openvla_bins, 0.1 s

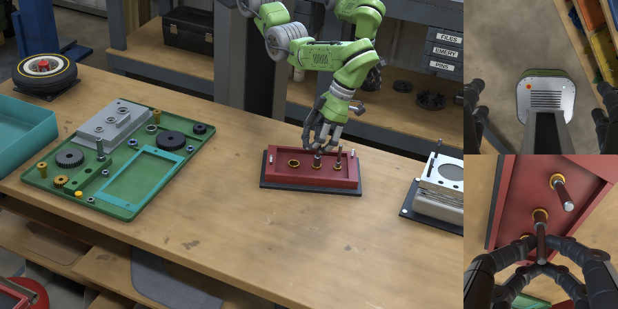R 206 -22 1526, -36 81 45, 32 57 -76, 5, tips 18 -9 145, 18 11 146, -18 6 145, -18 -4 146. L 389 -201 1883, -2 80 60, -84 31 -44, 126, tips 18 74 147, 18 -74 147, -18 -74 147, -18 74 147. Base. Camera 984, 2 -80 -60

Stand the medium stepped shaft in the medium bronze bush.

128 130 129 128 128 128 0 128 128 128 128 128 128 128 128 128 128 128 128 128 128 128 128 128 128 255 128 128 128 128 128 128 128 128 128 128 128 128 128 128 128
